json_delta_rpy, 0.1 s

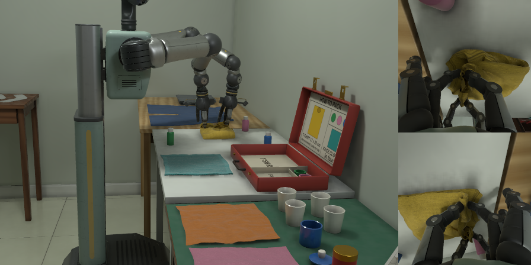R 438 221 829, 12 12 -98, 6 99 13, 2, tips 0 -9 145, 23 78 145, 0 11 147, -23 78 145. L 551 218 830, -14 -1 -99, -6 -100 1, 0, tips 0 6 145, 23 -86 142, 0 -12 146, -23 -77 145. Base. Camera -22 -1912 1312, 19 95 -24, 98 -19 3

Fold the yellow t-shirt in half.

{"right": {"position": {"x": 0.2, "y": 1.2, "z": -1.9}, "rotation": {"roll": 0.7, "pitch": 0.2, "yaw": -0.1}, "grip": 0.00}, "left": {"position": {"x": 0.1, "y": 2.0, "z": -2.5}}}
